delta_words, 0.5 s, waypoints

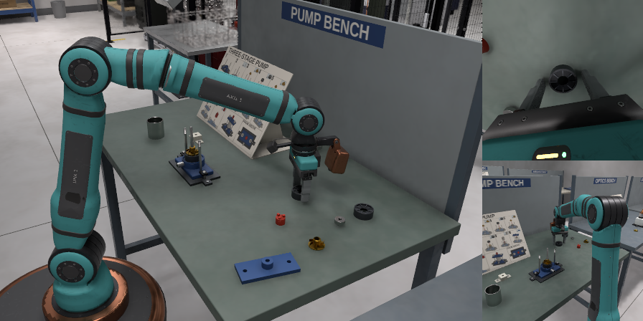R 167 674 1093, 0 100 0, -17 0 99, 71. Camera 694, 0 47 88, 100 0 0

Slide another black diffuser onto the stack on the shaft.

R right 0 tipaway 0 close 32
